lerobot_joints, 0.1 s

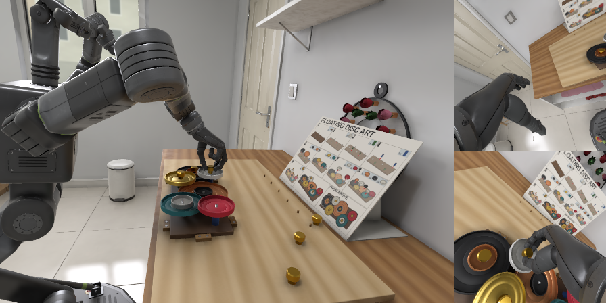R joints 135 45 -125 123 70 -69 93, 476 -191 99, -1 1 -100, 98 -21 -1, 18, tips 15 30 124, 25 63 126, 5 63 125, -10 43 56, -22 42 51. L joints 149 65 -74 124 -66 110 -115, 281 248 348, 0 0 -100, -100 0 0, 96, tips 15 12 123, 21 -106 124, 4 -106 125, -13 -107 122, -28 -104 102. Torso joints 219. Base. Camera 158 -883 372, 46 84 -27, 89 -46 7
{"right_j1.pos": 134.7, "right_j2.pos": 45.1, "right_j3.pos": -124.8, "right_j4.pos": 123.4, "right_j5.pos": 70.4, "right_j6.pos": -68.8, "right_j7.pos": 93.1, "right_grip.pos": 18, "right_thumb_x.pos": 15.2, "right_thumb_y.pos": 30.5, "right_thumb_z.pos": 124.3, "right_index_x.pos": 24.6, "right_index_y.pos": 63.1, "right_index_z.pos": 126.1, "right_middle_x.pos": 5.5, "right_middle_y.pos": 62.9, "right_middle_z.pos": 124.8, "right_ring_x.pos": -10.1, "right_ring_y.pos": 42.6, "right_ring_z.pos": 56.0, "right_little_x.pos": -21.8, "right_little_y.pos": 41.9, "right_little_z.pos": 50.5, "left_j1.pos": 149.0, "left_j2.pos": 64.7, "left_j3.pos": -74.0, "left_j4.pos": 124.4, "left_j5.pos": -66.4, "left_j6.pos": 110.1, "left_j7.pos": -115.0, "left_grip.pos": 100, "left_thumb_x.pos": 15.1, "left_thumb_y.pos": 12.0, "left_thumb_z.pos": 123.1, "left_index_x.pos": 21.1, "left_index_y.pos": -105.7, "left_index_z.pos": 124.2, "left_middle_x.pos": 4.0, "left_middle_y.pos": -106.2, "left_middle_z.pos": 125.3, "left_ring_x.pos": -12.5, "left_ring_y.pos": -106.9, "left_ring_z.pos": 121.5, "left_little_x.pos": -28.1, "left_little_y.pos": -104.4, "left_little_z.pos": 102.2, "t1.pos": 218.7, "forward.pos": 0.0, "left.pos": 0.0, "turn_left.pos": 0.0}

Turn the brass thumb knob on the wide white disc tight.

{"right_j1.pos": 132.4, "right_j2.pos": 35.3, "right_j3.pos": -122.7, "right_j4.pos": 118.2, "right_j5.pos": 77.7, "right_j6.pos": -84.8, "right_j7.pos": 118.2, "right_grip.pos": 3, "right_thumb_x.pos": 18.1, "right_thumb_y.pos": 49.6, "right_thumb_z.pos": 118.2, "right_index_x.pos": 22.2, "right_index_y.pos": 50.6, "right_index_z.pos": 122.0, "right_middle_x.pos": 5.4, "right_middle_y.pos": 53.4, "right_middle_z.pos": 120.7, "right_ring_x.pos": -10.2, "right_ring_y.pos": 42.8, "right_ring_z.pos": 55.7, "right_little_x.pos": -21.4, "right_little_y.pos": 41.9, "right_little_z.pos": 50.5, "left_j1.pos": 149.0, "left_j2.pos": 64.7, "left_j3.pos": -74.0, "left_j4.pos": 124.4, "left_j5.pos": -66.4, "left_j6.pos": 110.1, "left_j7.pos": -114.9, "left_grip.pos": 100, "left_thumb_x.pos": 15.1, "left_thumb_y.pos": 12.0, "left_thumb_z.pos": 123.1, "left_index_x.pos": 21.1, "left_index_y.pos": -105.7, "left_index_z.pos": 124.2, "left_middle_x.pos": 4.0, "left_middle_y.pos": -106.2, "left_middle_z.pos": 125.3, "left_ring_x.pos": -12.5, "left_ring_y.pos": -106.9, "left_ring_z.pos": 121.5, "left_little_x.pos": -28.1, "left_little_y.pos": -104.4, "left_little_z.pos": 102.2, "t1.pos": 218.6, "forward.pos": 0.0, "left.pos": 0.0, "turn_left.pos": 0.0}
